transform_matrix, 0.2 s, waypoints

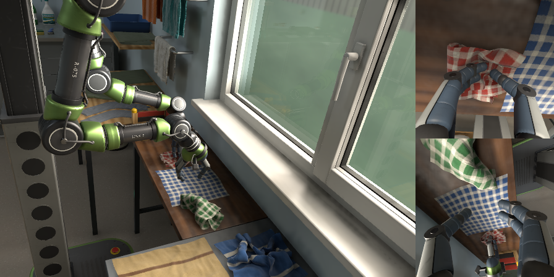R 386 -184 119, 4 17 -99, -97 25 0, 47, tips 0 -33 146, 12 32 147, -12 31 147. L 445 92 18, 1 0 -100, -1 -100 0, 10, tips 0 18 145, 12 -4 147, -12 -14 146. Base. Camera -38 -1076 822, 41 77 -48, 90 -42 10
right matrix: -0.245 -0.969 0.040 0.386 -0.954 0.249 0.166 -0.184 -0.170 0.002 -0.985 0.119; gripper: 0.047; thumb: 0.000 -0.033 0.146; index: 0.012 0.032 0.147; middle: -0.012 0.031 0.147
left matrix: 1.000 -0.009 0.008 0.445 -0.009 -1.000 -0.001 0.092 0.008 0.001 -1.000 0.018; gripper: 0.010; thumb: 0.000 0.018 0.145; index: 0.012 -0.004 0.147; middle: -0.012 -0.014 0.146
base: 0.000 0.000 0.000

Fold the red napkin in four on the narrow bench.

right matrix: -0.246 -0.969 0.040 0.386 -0.954 0.249 0.166 -0.184 -0.171 0.003 -0.985 0.119; thumb: 0.000 -0.032 0.145; index: 0.012 0.032 0.146
left matrix: 1.000 -0.009 0.004 0.444 -0.009 -1.000 0.001 0.093 0.004 -0.001 -1.000 0.015; gripper: 0.005; thumb: 0.000 0.014 0.144; index: 0.012 -0.001 0.145; middle: -0.012 -0.011 0.145
